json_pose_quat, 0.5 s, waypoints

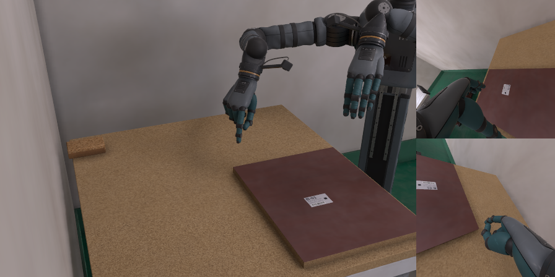R 503 -325 108, -9 3 -100, 99 -13 -9, 0, tips 33 78 95, 29 109 122, 6 41 64, -10 38 59, -22 37 55. L 512 -43 239, 0 0 -100, -100 0 0, 96, tips 15 12 123, 21 -106 124, 4 -106 125, -13 -107 122, -28 -104 102. Camera 1586 100 696, -79 -40 -47, -44 90 -2
{"right": {"position": [0.503, -0.325, 0.108], "rotation": [0.040, -0.750, -0.660, 0.024], "gripper": 0.000, "thumb": [0.033, 0.078, 0.095], "index": [0.029, 0.109, 0.122], "middle": [0.006, 0.041, 0.064], "ring": [-0.010, 0.038, 0.059], "little": [-0.022, 0.037, 0.055]}, "left": {"position": [0.512, -0.043, 0.239], "rotation": [0.000, 0.707, -0.707, -0.001], "gripper": 0.096, "thumb": [0.015, 0.012, 0.123], "index": [0.021, -0.106, 0.124], "middle": [0.004, -0.106, 0.125], "ring": [-0.013, -0.107, 0.122], "little": [-0.028, -0.104, 0.102]}}

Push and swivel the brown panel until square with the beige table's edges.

{"right": {"position": [0.488, -0.325, 0.125], "rotation": [0.019, -0.751, -0.660, 0.018]}, "left": {"position": [0.512, -0.042, 0.238]}}
